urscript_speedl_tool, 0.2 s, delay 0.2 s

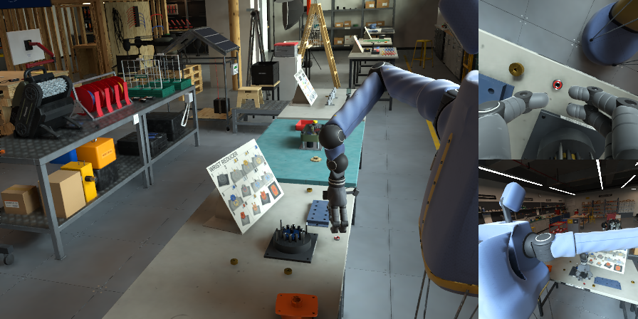R 326 819 1484, 0 100 0, 3 0 -100, 28, tips 0 -26 159, 15 25 161, -15 24 160. Base. Camera 871, -2 33 94, 100 5 0

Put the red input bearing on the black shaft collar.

speedl(in_tool([0.003, -0.001, 0.016, -0.01, 0.01, -0.07]), a=5)
rq_move(207)
set_thumb([0.000, 0.000, 0.000])
set_index([0.000, 0.000, 0.000])
set_middle([0.000, 0.000, 0.000])
set_base([0.000, 0.000, 0.00])
